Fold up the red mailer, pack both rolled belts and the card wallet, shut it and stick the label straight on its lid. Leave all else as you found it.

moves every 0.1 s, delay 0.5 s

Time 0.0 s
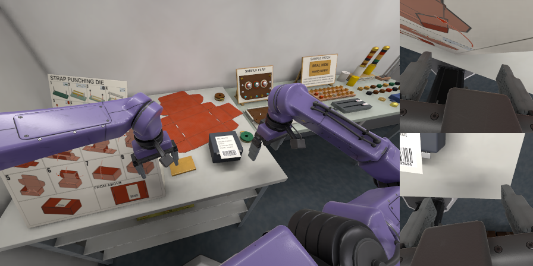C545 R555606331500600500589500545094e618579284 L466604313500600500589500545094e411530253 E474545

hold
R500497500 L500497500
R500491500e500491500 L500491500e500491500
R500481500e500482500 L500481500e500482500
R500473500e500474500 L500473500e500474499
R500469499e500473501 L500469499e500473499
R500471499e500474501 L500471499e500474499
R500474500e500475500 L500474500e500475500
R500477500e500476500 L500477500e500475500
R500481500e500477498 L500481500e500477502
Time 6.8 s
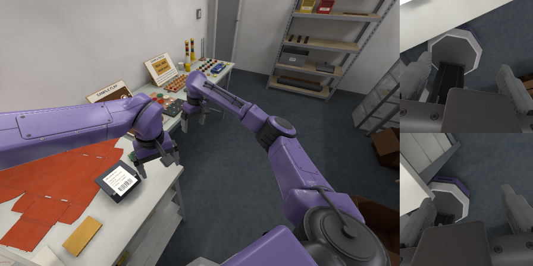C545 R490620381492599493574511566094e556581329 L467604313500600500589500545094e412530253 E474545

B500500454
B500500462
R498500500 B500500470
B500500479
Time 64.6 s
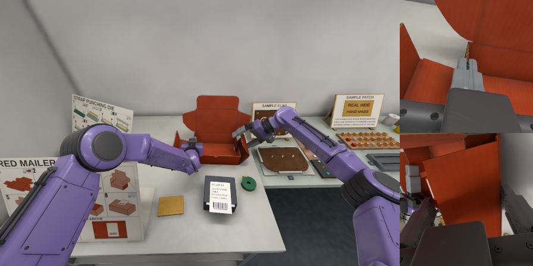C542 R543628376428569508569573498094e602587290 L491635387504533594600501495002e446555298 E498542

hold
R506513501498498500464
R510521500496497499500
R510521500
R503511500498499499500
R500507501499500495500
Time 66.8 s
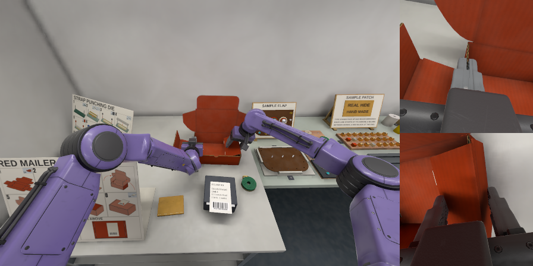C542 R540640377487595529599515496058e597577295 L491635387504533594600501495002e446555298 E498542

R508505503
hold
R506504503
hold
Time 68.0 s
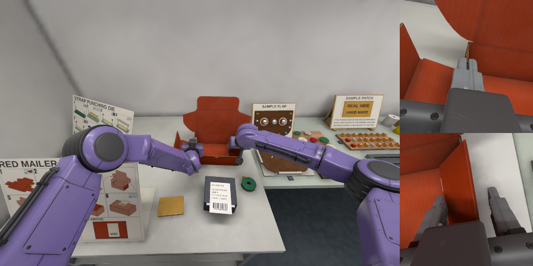C542 R544644378501587550600501496057e601579293 L491636387504533594600500495002e446556298 E498542

R516507503
R515508502
R513512502
R513515502e499509500
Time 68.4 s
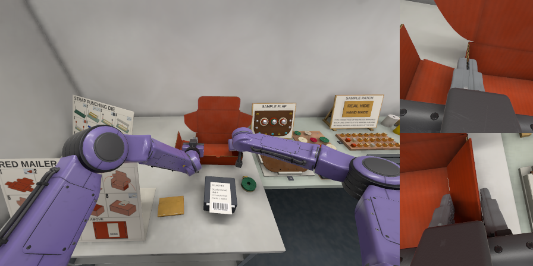C542 R547644378517580558598480498040e599577294 L493636386507533594600500493002e446556298 E498542

R512519502499501496507
R510523502
R507524502
R504523502
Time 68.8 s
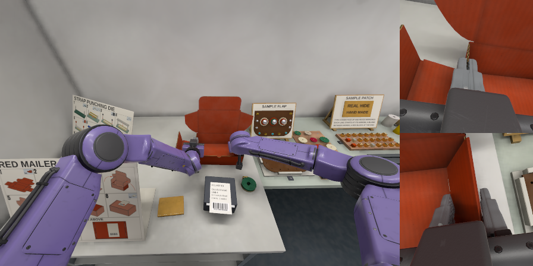C542 R548645378520578559597478497038e598578294 L493636386507534594600500492002e446556298 E498542

R501520502 L493505503
R498519503
R496518503
R496517503
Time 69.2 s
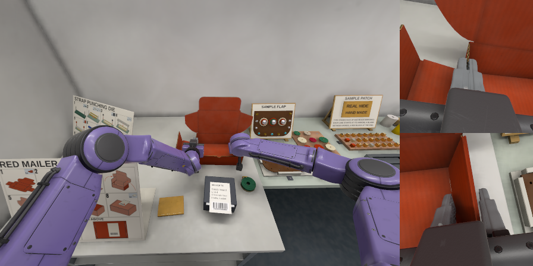C542 R548647379520577561597477497036e598580295 L493637387507533594600500492002e446557299 E498542

R497510503 L493505504
R498503503499501500500
R497499503497501503500
R496497503494502507500
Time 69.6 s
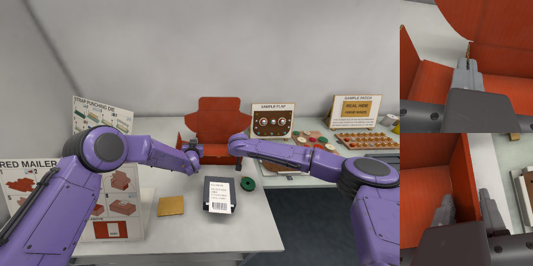C542 R548647380522578559597475497037e596580296 L492637387507533594600500492002e445557299 E498542

R495493502490502512500 L495505504
R495492501488502516500e505500497 L497505504
R495491502488502516490
R498494501489502514500 L499505504
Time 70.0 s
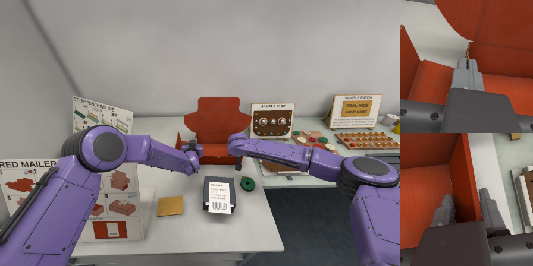C542 R547647379521579558597476497037e596579295 L491637386507534594600500493002e445556298 E498542

R498497501493501509507
R500501502500500499500 L500502502500500500500 B500500500
hold
hold
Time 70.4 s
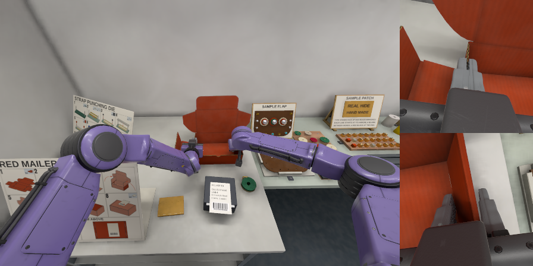C542 R546645379508588546600493496028e598579294 L491637386506534594600500494002e446557298 E498542

R500501501 L498502501
hold
hold
R500501500499500502500 L497504502501499501500
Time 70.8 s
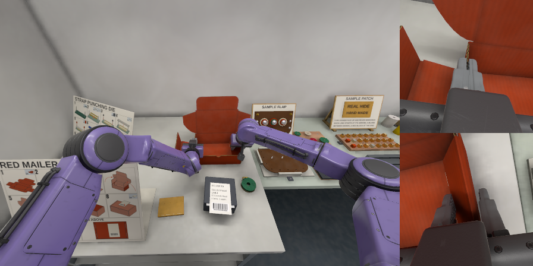C542 R546644379503590543600498496036e598579294 L491637386506534594600499494002e445556298 E498542

R500500500497500504500 L496506503502498502500
L495506504502498503500
hold
R501501502499500500500
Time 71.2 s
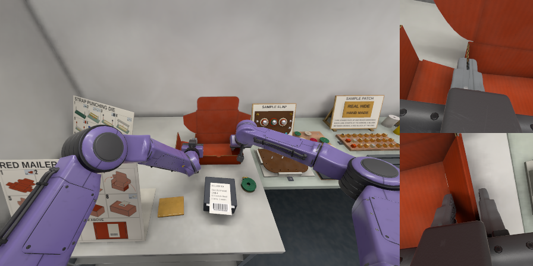C542 R546645379505590544600496496035e598579294 L492637386506534594600499494002e445556298 E498542

hold
hold
R502502505503499495500
R505502508507497490500
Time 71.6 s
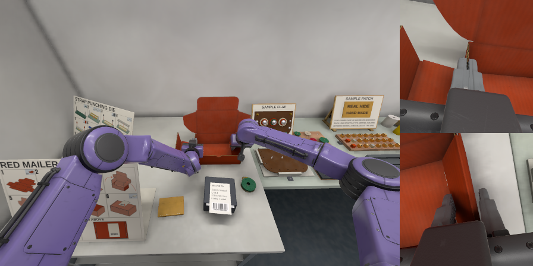C542 R545644379501591542600500496036e598579294 L491637386505534594600501494002e446557299 E498542

R506502511510496486500
R506502512511495485500
R507502512512496485500e495504503 L497506503502500501500
R509502513511496486500
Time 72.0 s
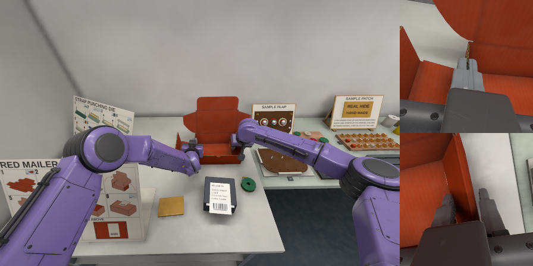C542 R546644379502591542600499496036e598579294 L491637387505534594600501494002e446557299 E498542

R512504515508498490500
R515506516
R516507515
R515508512
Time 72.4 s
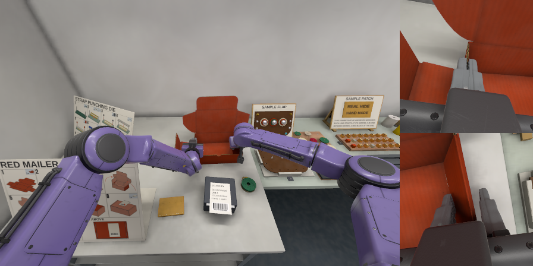C542 R547644382514583554598483501037e597579295 L491637387504534594600501496002e447557299 E498542

R512509509
R510511507
R510515506
R511520506
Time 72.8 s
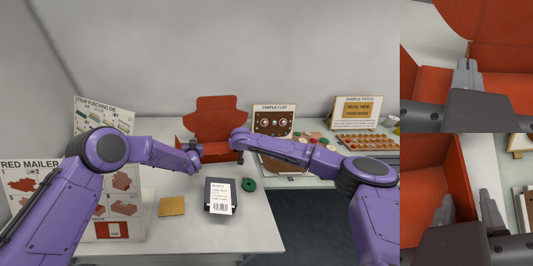C542 R549645386518578560597476503037e596580296 L491638387503534594600500496002e447557299 E498542

R510524505
R508526504
R508522504
hold
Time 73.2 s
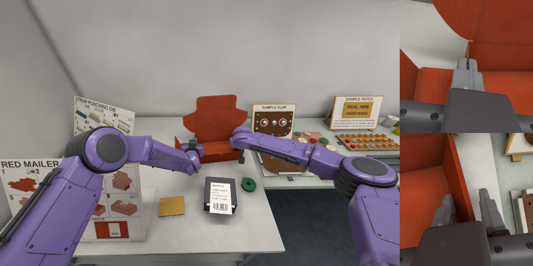C542 R550645387518578560597476502036e596580296 L491638388504534594600500495002e447558299 E498542

L500506502
hold
hold
R507516504500500499500
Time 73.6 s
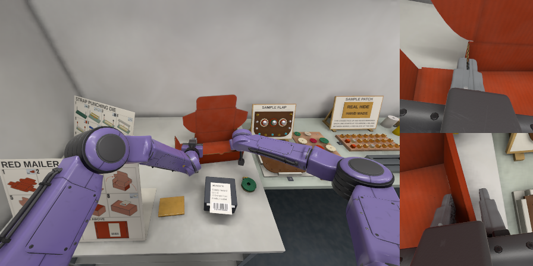C542 R551648388518578560597476502036e595581297 L491638388505534594600500495002e447558299 E498542

hold
R506515504
R506515504
hold
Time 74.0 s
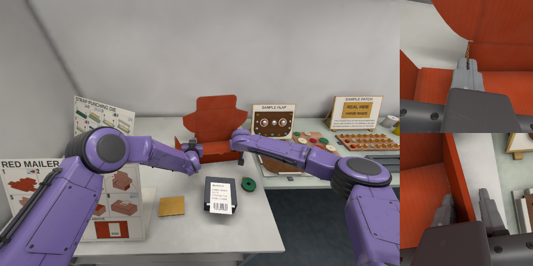C542 R551649388519578559597475502036e595581297 L491638388505533594600500495002e447558299 E498542

hold
hold
hold
hold
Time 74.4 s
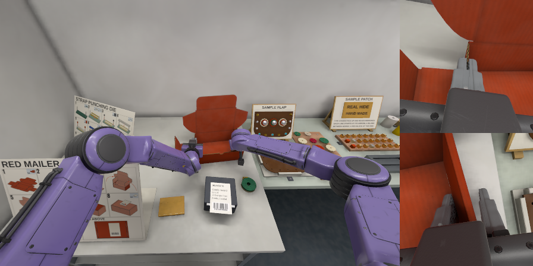C542 R551649387520579559597474502036e595581297 L491638387505533594600500495002e447558299 E498542

hold
R505510504
R504507504502499502500
R504505504500500504500
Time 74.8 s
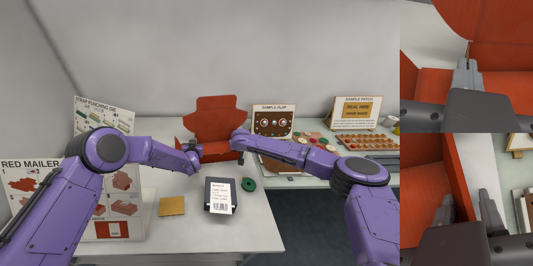C542 R551649387520579558596474502036e594581297 L491638387505533594600500495002e447558299 E498542

R504504503498501506500
R505504503497501505500
Re504505497
hold
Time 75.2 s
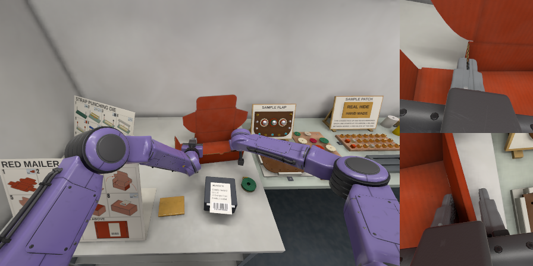C542 R551649387520579558596474502036e594581297 L491638387505533594600500495002e447558299 E498542

hold
R503504503501499500500
hold
hold
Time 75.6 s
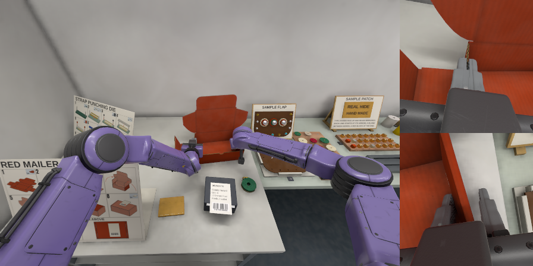C542 R551649387517582555598479501036e595581296 L491638387505533594600500495002e446557299 E498542

R504507503
R504510504
R504514505
R504517505
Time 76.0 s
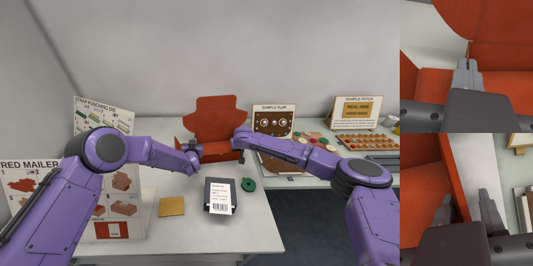C542 R551649387517582555598479502036e595582296 L491638387505533594600501495002e446558299 E498542

R504518506
R503519506
R502518506
hold
hold
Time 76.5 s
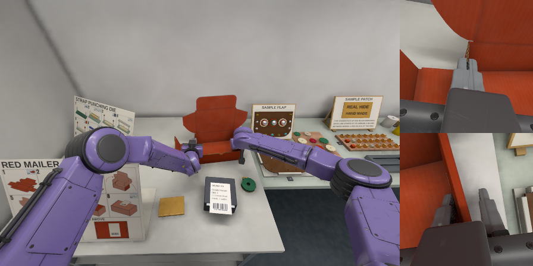C542 R551650388516581556598479502036e595582297 L491638388505533594600501495002e447558300 E498542

hold
hold
R502514506
hold
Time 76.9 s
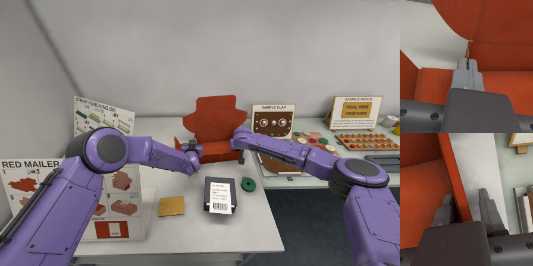C542 R551651388517582555598479502035e594583297 L491638388504533594600501495002e446558300 E498542

R501513506
R499506503
R497499501501500501500
R495493503497497506500
